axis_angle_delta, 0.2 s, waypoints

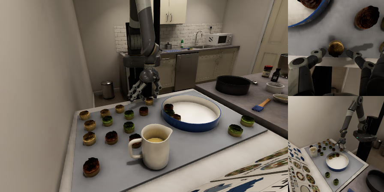R 420 110 66, 1 -3 -100, 46 -89 3, 56, tips 0 -41 176, 30 125 157, 0 39 178, -30 124 157. Base. Camera 1183 153 435, -90 -9 -43, -8 100 -4

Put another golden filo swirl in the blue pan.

position: 0.0 -0.1 -1.3; gripper: 4.7; thumb: 0.0 0.5 0.0; index: 0.0 0.0 0.0; middle: 0.0 -0.3 0.0; ring: 0.0 0.0 0.0
base: 0.0 0.0 0.0
